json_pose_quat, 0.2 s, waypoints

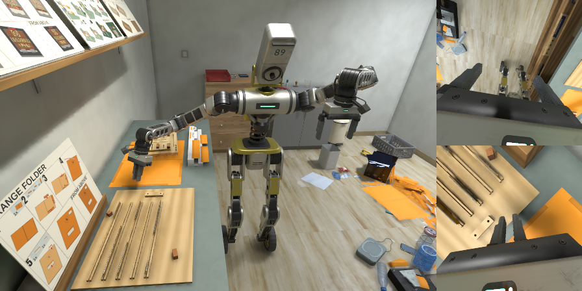R 272 -644 924, 33 -23 -92, -56 -83 0, 15. L 464 155 1226, 0 0 -100, 0 -100 0, 110. Base. Camera 1208 -337 1603, -87 7 -48, 8 100 2
{"right": {"position": [0.272, -0.644, 0.924], "rotation": [0.060, 0.935, -0.289, 0.196], "gripper": 0.015}, "left": {"position": [0.464, 0.155, 1.226], "rotation": [0.000, 1.000, 0.001, 0.000], "gripper": 0.110}, "base": [0.000, 0.000, 0.000]}

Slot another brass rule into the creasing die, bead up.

{"right": {"position": [0.334, -0.631, 0.925], "rotation": [0.035, 0.959, -0.169, 0.225]}}
